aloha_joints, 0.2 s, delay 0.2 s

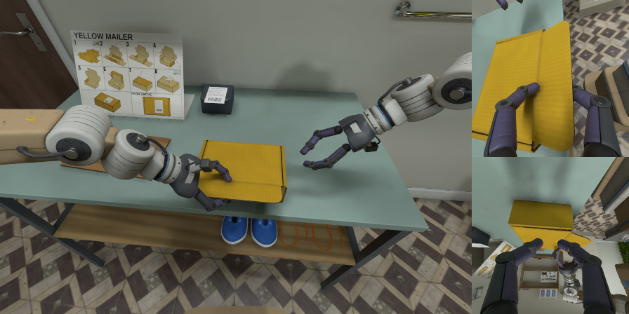R joints 102 46 -109 87 -42 37 -32, 464 -179 133, 2 70 -71, -100 4 0, 23, tips 0 -20 146, 0 20 146. L joints 91 34 -104 112 -32 -6 155, 399 23 87, 18 -69 -71, -96 3 -27, 36, tips 0 27 146, 0 -26 147. Torso joints 450. Base. Head 0 47. Camera 106 -1 519, 68 0 -74, 0 -100 0
[1.585, 0.589, -1.808, 1.961, -0.552, -0.111, 2.698, 0.29, 0.000, 0.027, 0.146, 0.000, -0.026, 0.147, 1.778, 0.798, -1.896, 1.525, -0.726, 0.641, -0.555, 0.19, 0.000, -0.020, 0.146, 0.000, 0.020, 0.146, 0.450, 0.000, 0.000, 0.000, -0.001, 0.822]

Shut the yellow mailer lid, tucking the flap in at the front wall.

[1.592, 0.591, -1.801, 1.967, -0.559, -0.107, 2.710, 0.13, 0.000, 0.022, 0.145, 0.000, -0.016, 0.145, 1.778, 0.800, -1.896, 1.528, -0.725, 0.639, -0.555, 0.19, 0.000, -0.021, 0.147, 0.000, 0.020, 0.147, 0.450, 0.000, 0.000, 0.000, 0.001, 0.821]
